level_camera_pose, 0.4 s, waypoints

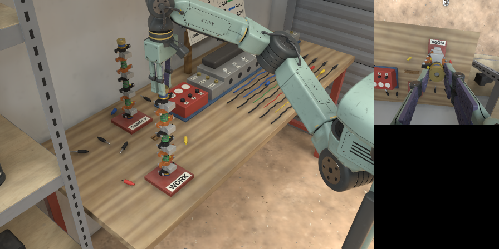R -68 579 945, 0 100 0, -57 0 -82, 30. Base. Camera 1674, 0 61 79, 100 0 0
R483645486500600500443500418030 B500500500

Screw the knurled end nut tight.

R483645486500600500401500489025
